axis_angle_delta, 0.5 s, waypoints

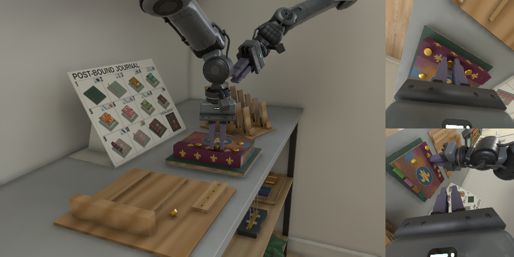R 337 -145 1061, 30 79 -54, 16 52 84, 13. L 336 12 894, 0 0 -100, 94 34 0, 16. Base. Camera 23 872 1220, 39 -87 -29, -91 -41 -1

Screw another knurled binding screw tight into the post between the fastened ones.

right position: 0.0 0.0 0.0
left position: 0.0 -0.1 0.0; rotation: 0.00 0.00 -1.00 67.2; gripper: 1.1
base: 0.0 0.0 0.0
